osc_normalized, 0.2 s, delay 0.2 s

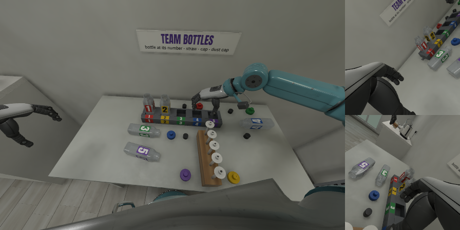R 436 -210 228, -2 6 -100, 60 80 4, 66, tips 15 6 125, 21 87 125, 4 87 126. L 397 373 293, 0 0 -100, -90 43 0, 85, tips 15 3 124, 21 -97 125, 4 -97 125. Base. Camera 127 -13 622, 61 -11 -78, -18 -98 0

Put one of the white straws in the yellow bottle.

[-0.084, -0.054, -0.050, -0.012, -0.005, 0.028, -0.40, 0.000, 0.000, 0.000, 0.000, 0.000, 0.000, 0.000, 0.000, 0.000, 0.000, 0.000, 0.000, 0.000, 0.000, 0.000, -0.76, 0.000, 0.000, 0.000, 0.000, 0.000, 0.000, 0.000, 0.000, 0.000, 0.000, 0.000, 0.000]
